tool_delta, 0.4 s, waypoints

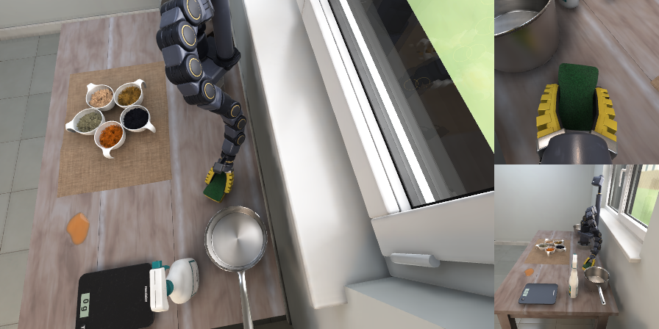R -105 733 193, -34 65 -68, -90 0 44, 48. Camera 775, -1 94 34, 100 2 0

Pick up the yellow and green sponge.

R573540527488503509496
